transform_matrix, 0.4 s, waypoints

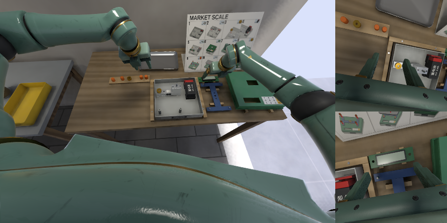R 636 -159 81, 35 9 -93, 28 -96 1, 96. L 518 204 191, 34 -3 -94, 22 -97 11, 54. Base. Camera 123 12 566, 44 8 -90, 19 -98 0
right matrix: 0.895 0.279 0.348 0.636 0.264 -0.960 0.091 -0.159 0.360 0.010 -0.933 0.081; gripper: 0.096
left matrix: 0.914 0.219 0.342 0.518 0.243 -0.969 -0.030 0.204 0.325 0.111 -0.939 0.191; gripper: 0.054
base: 0.000 0.000 0.000

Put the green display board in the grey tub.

right matrix: 0.897 0.249 0.365 0.658 0.233 -0.968 0.090 -0.154 0.376 0.004 -0.927 0.032
left matrix: 0.914 0.220 0.342 0.518 0.244 -0.969 -0.028 0.204 0.325 0.109 -0.939 0.191
